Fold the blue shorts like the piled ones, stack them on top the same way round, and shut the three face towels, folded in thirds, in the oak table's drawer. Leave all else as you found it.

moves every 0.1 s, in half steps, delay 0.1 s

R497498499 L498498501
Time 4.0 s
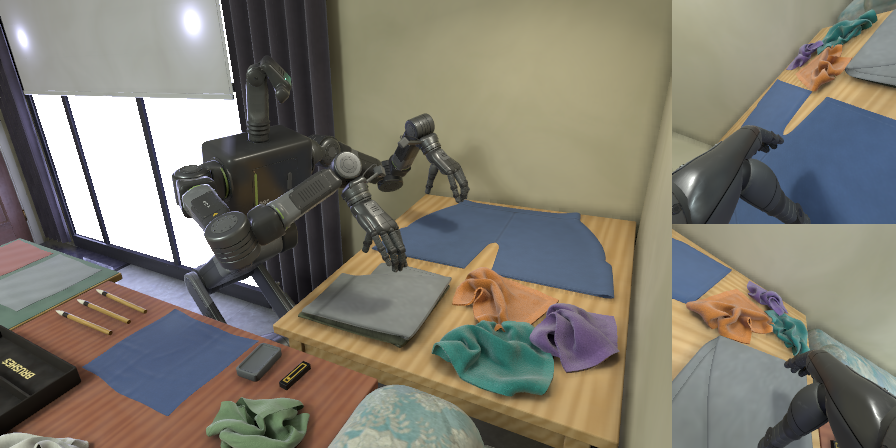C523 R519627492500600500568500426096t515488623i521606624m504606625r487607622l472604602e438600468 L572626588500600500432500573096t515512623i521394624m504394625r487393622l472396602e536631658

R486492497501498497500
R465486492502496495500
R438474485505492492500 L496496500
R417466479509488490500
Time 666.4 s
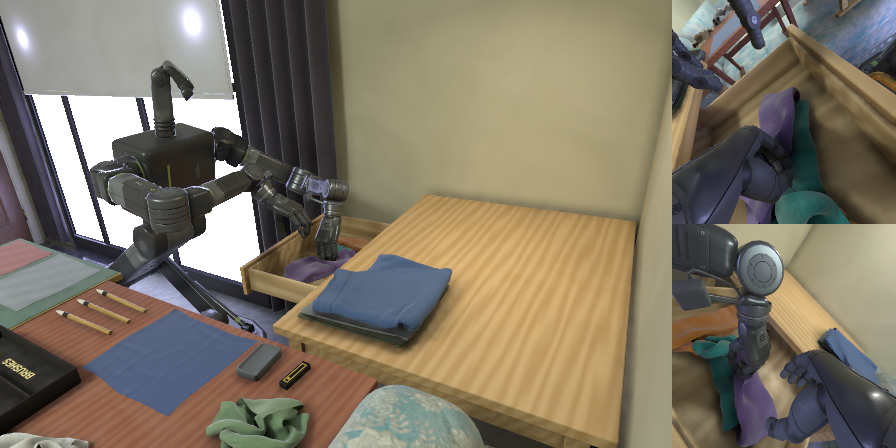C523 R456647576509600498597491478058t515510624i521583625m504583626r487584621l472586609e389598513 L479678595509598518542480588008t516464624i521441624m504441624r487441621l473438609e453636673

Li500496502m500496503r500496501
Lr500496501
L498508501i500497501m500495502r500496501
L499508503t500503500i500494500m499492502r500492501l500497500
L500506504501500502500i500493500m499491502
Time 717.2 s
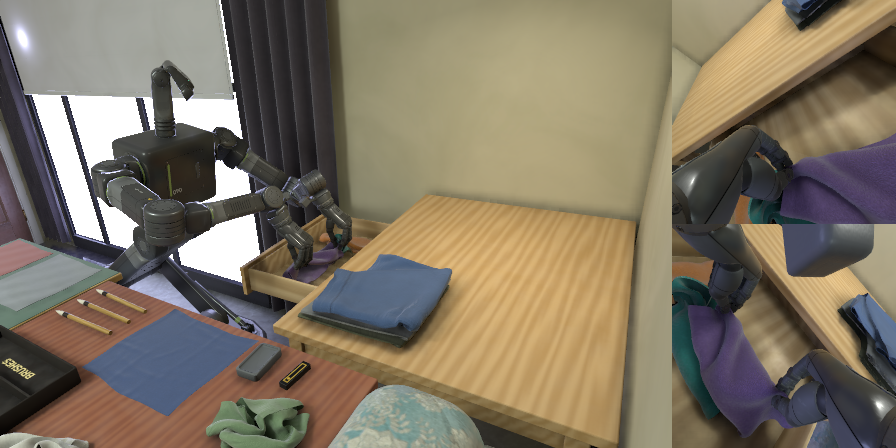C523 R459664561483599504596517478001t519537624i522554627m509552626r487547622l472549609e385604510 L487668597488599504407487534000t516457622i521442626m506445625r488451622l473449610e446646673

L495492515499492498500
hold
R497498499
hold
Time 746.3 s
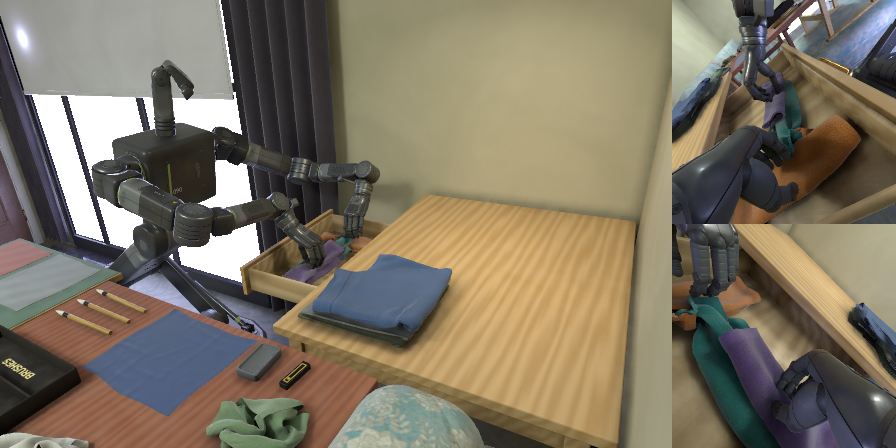C523 R467676582501600500594499465016t516532624i521563625m504564625r487559622l472560609e395615528 L501673630500600500548500588031t515476624i521430626m504430626r487429622l473427610e452631689

hold
Li500500499
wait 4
R497498499 L497494499
R497490499 L497486499
R497480499 L497474497
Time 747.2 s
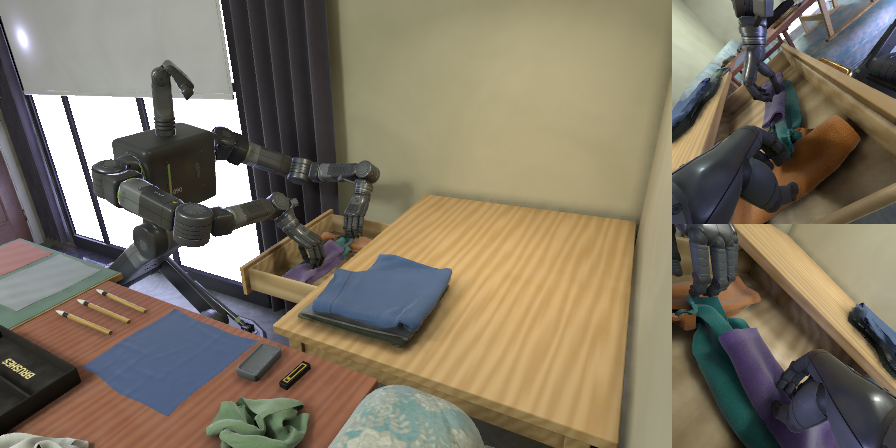C523 R467676582501600500594499465016t516532624i521563625m504564625r487559622l472560609e395615528 L501673630500600500548500588032t515476624i521430625m504429626r487429622l473427610e451631690

R497468497 L493462494
R497460497r500499500 L492456490
R494454496499498498500 L490456487498494501500
R491452493499494496500t499494500i500506500m500506500r500509499l500511500 L489458483496488501500
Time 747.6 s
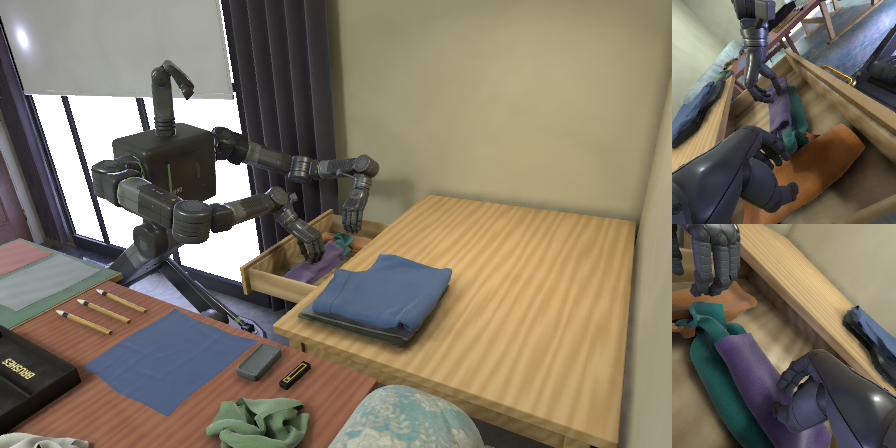C523 R466669582501600500594499466018t516530624i521563625m504563625r487558622l472560609e396611526 L500665628500600499547501588032t515476624i521430625m504429626r487429622l473427610e452629690

R486452491498492494500 L486464480493484503500
R483452489500492494500r500510500l500509500 L482468477493484503500
R484458491500494494500 L482474477493486505500
R487466490499494496500 L486480482494490502500
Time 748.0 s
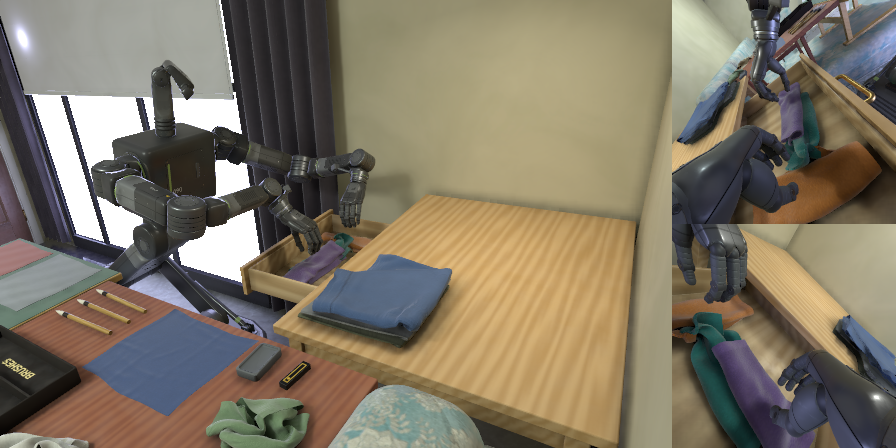C523 R464661580504600499595496470029t515525624i521569625m504569625r487569621l472571609e394607522 L498660624498600495539505592032t515476624i521430625m504429626r487429622l473427610e452629692

R492482495 L493488488496494501500
hold
hold
hold
R497490499 L495490493500492500500
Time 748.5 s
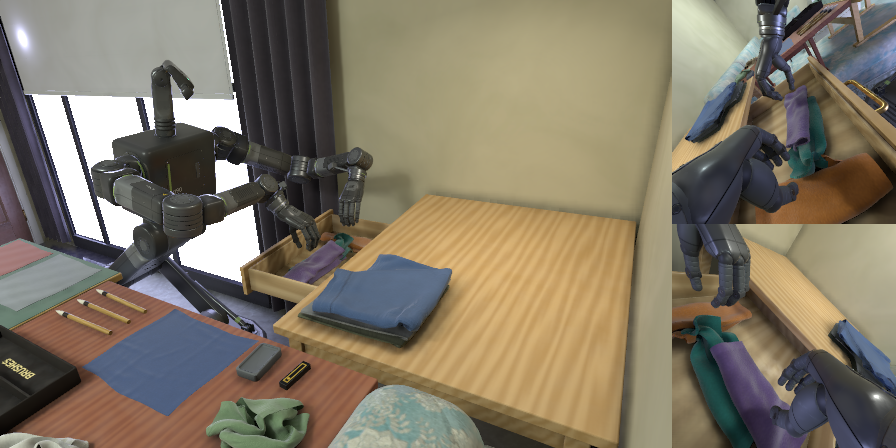C523 R463659579505600498596494472030t515525624i521569625m504569625r487570622l472571609e393605520 L497658622497600493535507593032t515476624i521430625m504429626r487429622l473427610e451630692

R497482497l500501500 L495482487500484500500
R496472495501498502500 L493474481497474499500
R496468495501496504500t500499500i500501500 L491468478497468499500
R496466495501496504500 L490466474497464499500
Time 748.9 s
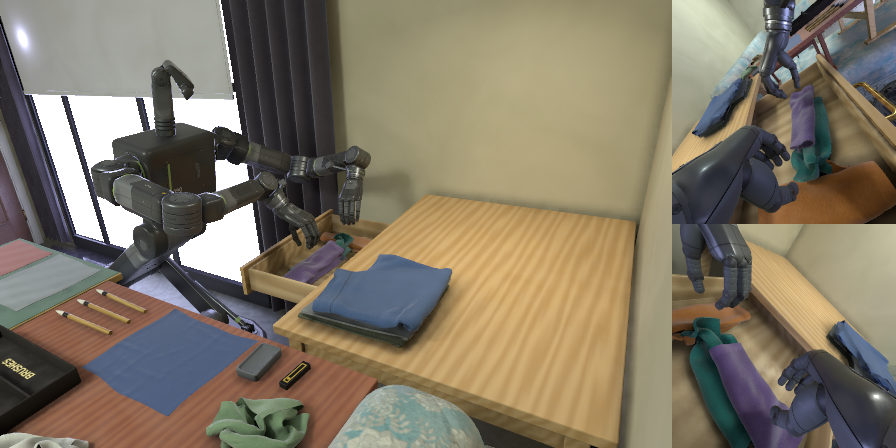C523 R463656579505600499596495473030t515524624i521569625m504569625r487570622l472572609e393603519 L497656620498600493526508596032t515476624i521430625m504429626r487429622l473427610e450630693

R496466495501496504500 L492466473498464501500
R495468493501496504500 L491470476498464501500
R496468491501496504500m500501500r500501500 L489470478496464501500
R496470491501496504500 L488474481496464500500e493496520
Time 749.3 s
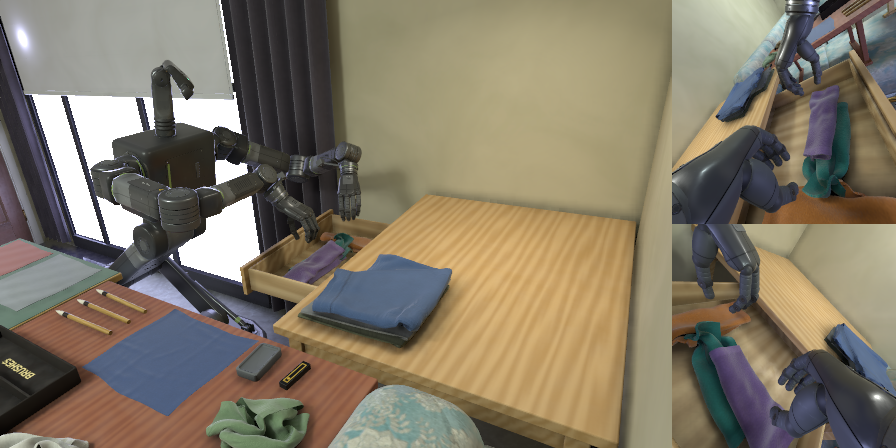C523 R463650578502600500597498475031t515524624i521570625m504569625r487570622l472572609e392600518 L495650615500600491503509600032t515476624i521430625m504429626r487429622l473427610e449630696

R495472493 L488476481495464498500
R495474491501496504500 L487480484492464497500
R496474491501496504500t500499500l500501500 L486482486490466495500
R496474489500496504500 L487482488489466494500
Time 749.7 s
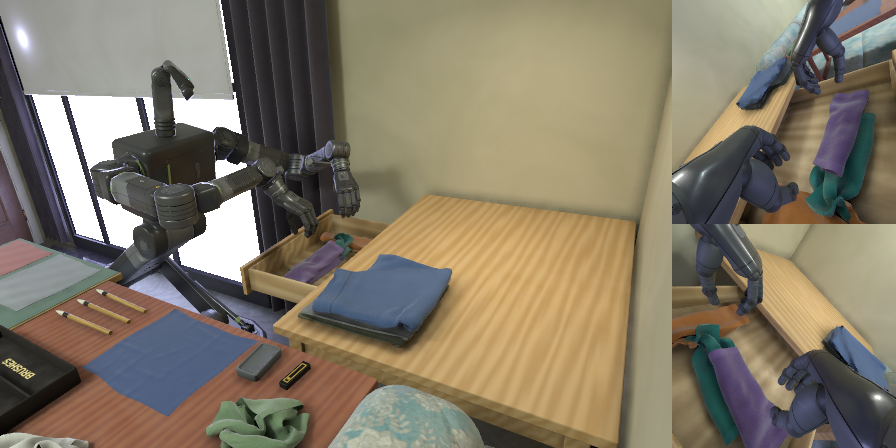C523 R462645577500600500597500478031t515524624i521570625m504570625r487571622l472572609e392597517 L494646612503599488479512597032t515476624i521430625m504429626r487429622l473427610e448630699

R496476489500496504500 L484482487489466494500
R496478489500494504500 L485482489489464494500
R496478489501494504500i500501500m500501500r500501500 L485484489489466494500
R496478489501496504500 L485486489489466494500
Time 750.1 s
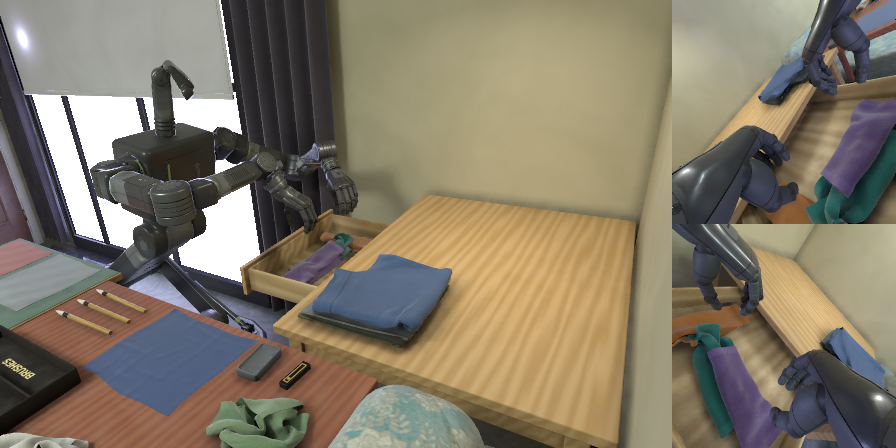C523 R462641575497600500598503481032t515523624i521570625m504570625r487571622l472573609e391594515 L491643609511598482458521588032t515476624i521430625m504429626r487429622l473427610e445631703

R495478487501496504500 L482488488489466494500
R494480485501496504500 L482490488489466494500
R494480485501496504500t500499500l500501500 L482492488489466494500
R495478487500496504500 L480494486487468490500
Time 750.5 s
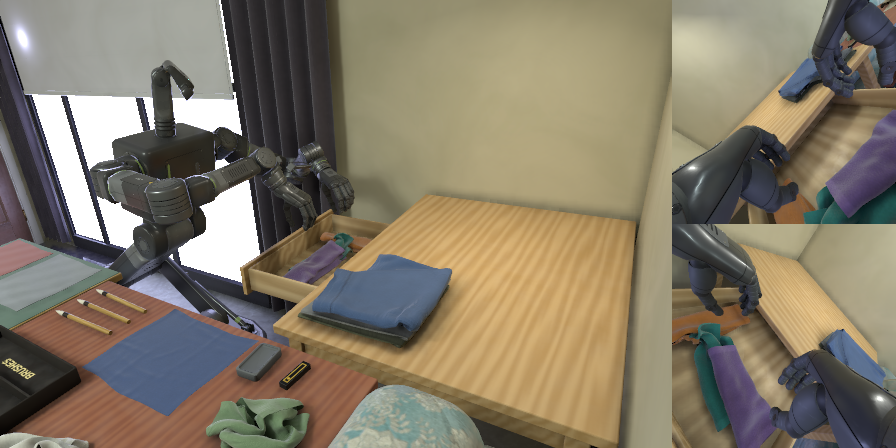C523 R461637572494600501599506484033t514523624i521571625m504571625r487572622l472573609e389591513 L489641607520595478438530573032t515476624i521430625m504429626r487429622l473427610e442636702

R495478487500494504500 L476498488486470486500
R493480488500494504500 L470500488486472482500
R492480486501494504500i500501500m500501500r500501500 L461500489486474480500
R493480483501496504500 L455498490487476477500
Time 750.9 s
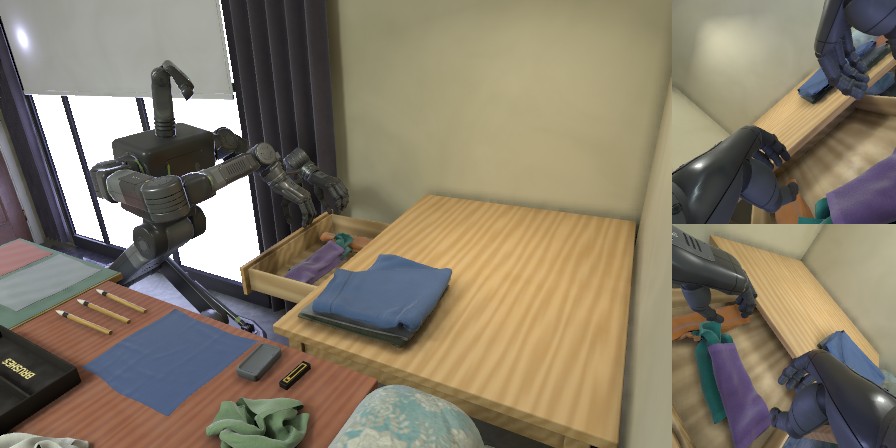C523 R460633570491600501599509487034t514522624i521571625m504571625r487572622l472574609e388590512 L486640605532591475429540558032t515476624i521430625m504429626r487429622l473427610e438642700

R493480483501496504500 L451500491486476475500
R494482485500494504500 L450500494486476475500
R494482485500494504500t501499500l500501500 L447502495484476476500
R494484485500494504500 L445502496485482473500
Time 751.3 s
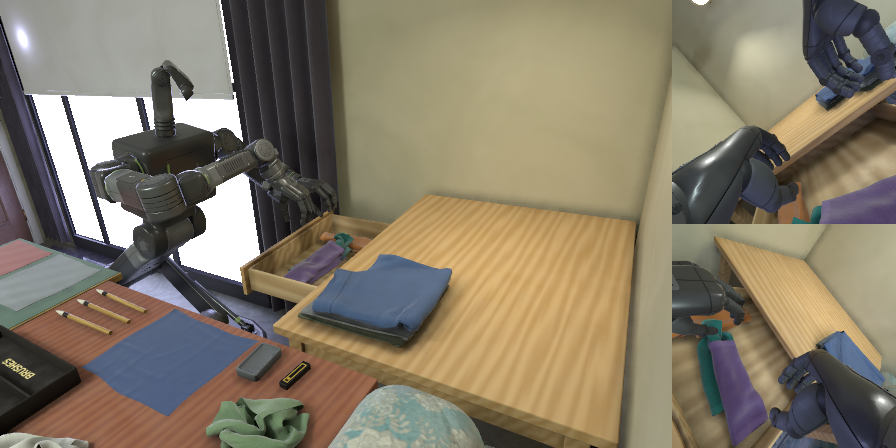C523 R459630567488599501599512491035t514522624i521572625m504572625r487573622l472574609e386588511 L477640603549583473428556542032t515476624i521430625m504429626r487429622l473427610e429653695

R493484483501496504500t500498500i500501500m500501500r500501500l500502500 L443504497485488472500
R494486485501496504500 L442508499486494469500e424528521
R497488486500496504500 L438512501485498467500
R498490488500496504500 L444512500488500470500
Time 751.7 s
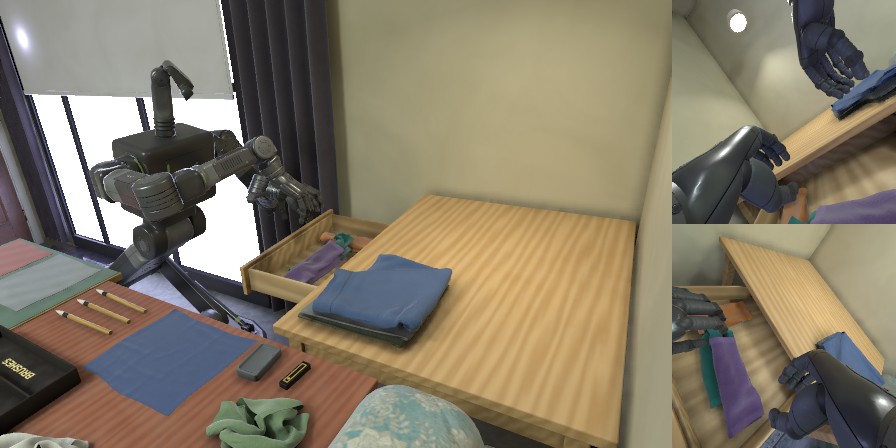C523 R458627564485599501599515494037t515521624i521573625m504573625r487574622l472576609e385587509 L466641603567567469438574527032t515476624i521430625m504429626r487429622l473427610e411663696

R496492491 L455510500491500478500
L475504501495500487500
R497498497500498500500
L498498501
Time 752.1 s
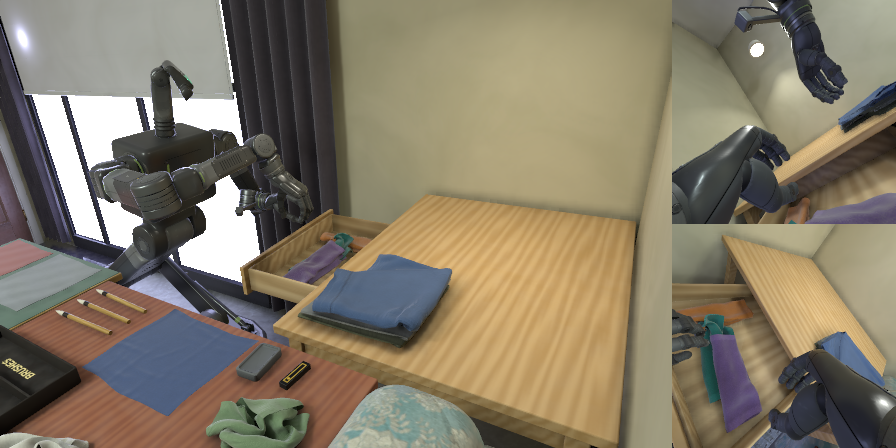C523 R458626562483599501598517496038t515520624i521573625m504573625r487574622l472576609e385586509 L459643603575557466448582523032t515476624i521430625m504429626r487429622l473427610e402664699

hold
R498498501
hold
B499500500
B490500500
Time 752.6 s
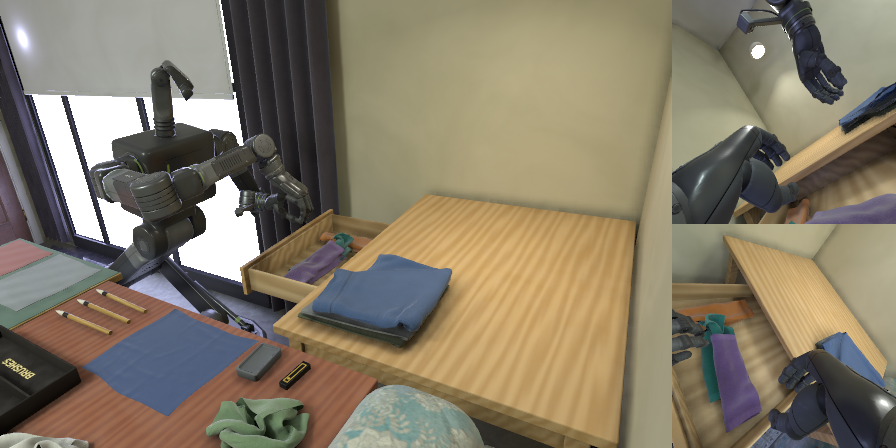C523 R458626562483599501599517496038t515520624i521573625m504573625r487574622l472576609e385586509 L459643603575556466449583523032t515476624i521430625m504429626r487429622l473427610e402664699

B475500500
B460500500
B453500500
B454500500
